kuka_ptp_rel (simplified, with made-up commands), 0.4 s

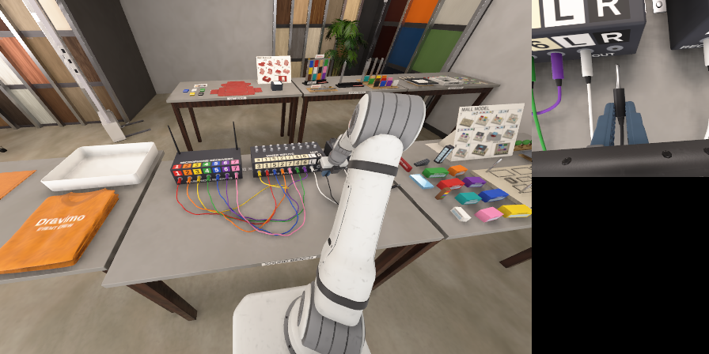R joints 26 31 102 16 31 -39, 616 -237 913, 33 0 -94, 0 -100 0, 12. Torso joints 454. Base. Camera 6 139 1491, 73 -10 -68, -13 -99 0

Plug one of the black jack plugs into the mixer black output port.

PTP_REL {A1 -0.29, A2 1.99, A3 -1.64, A4 -0.04, A5 0.17, A6 0.09}
GRIP(0.0)
